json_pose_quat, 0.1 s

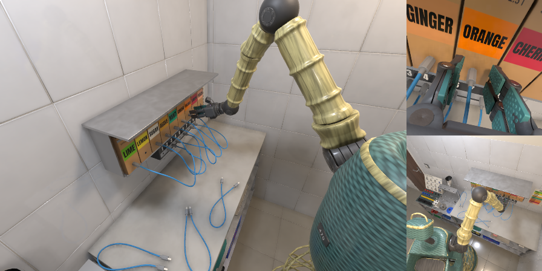R 663 -677 385, 88 -33 -34, -35 -94 0, 42. Base. Camera 502 318 919, 10 -81 -57, -99 -10 -2
{"arm": {"position": [0.663, -0.677, 0.385], "rotation": [0.104, 0.805, -0.148, 0.566], "gripper": 0.042}, "base": [0.000, 0.000, 0.000]}

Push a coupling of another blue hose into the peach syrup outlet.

{"arm": {"position": [0.636, -0.665, 0.395], "rotation": [0.096, 0.805, -0.132, 0.570]}}
